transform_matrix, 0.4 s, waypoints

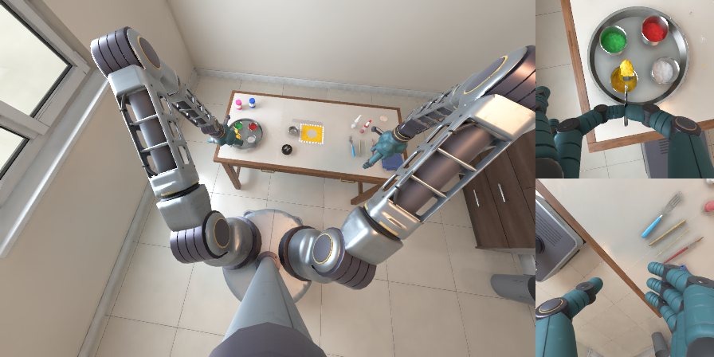R 600 -541 928, 0 0 -100, 77 -64 0, 96, tips 0 -63 232, 37 60 234, 0 61 235, -37 60 235. L 664 341 822, 34 -8 -94, -19 -98 1, 0, tips 0 15 208, 37 -154 214, 0 -9 210, -37 -155 214. Camera 33 7 1870, 36 5 -93, 14 -99 0
right matrix: 0.644 0.765 -0.001 0.600 0.765 -0.644 -0.004 -0.541 -0.004 0.002 -1.000 0.928; gripper: 0.096; thumb: 0.000 -0.063 0.232; index: 0.037 0.060 0.234; middle: 0.000 0.061 0.235; ring: -0.037 0.060 0.235
left matrix: 0.919 -0.191 0.343 0.664 -0.176 -0.981 -0.076 0.341 0.352 0.010 -0.936 0.822; gripper: 0.000; thumb: 0.000 0.015 0.208; index: 0.037 -0.154 0.214; middle: 0.000 -0.009 0.210; ring: -0.037 -0.155 0.214

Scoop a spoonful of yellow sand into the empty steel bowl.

right matrix: 0.644 0.765 -0.001 0.600 0.765 -0.644 -0.004 -0.541 -0.003 0.002 -1.000 0.928; ring: -0.037 0.061 0.234
left matrix: 0.928 -0.195 0.318 0.683 -0.181 -0.981 -0.071 0.280 0.325 0.008 -0.946 0.825; thumb: 0.000 0.013 0.206; middle: 0.000 -0.006 0.208
